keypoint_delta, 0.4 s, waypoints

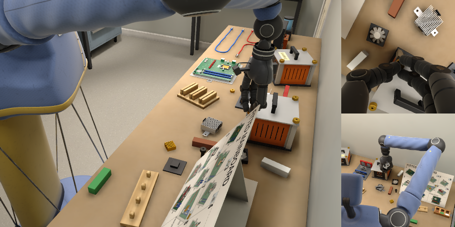R 266 522 781, 0 100 0, -14 0 99, 0, tips 0 -6 173, 15 11 177, -15 9 177. Base. Camera 662, 0 57 82, 100 -1 0

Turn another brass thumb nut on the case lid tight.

R498504499483499505513499497t500516491i500483492m500485493 B500500500
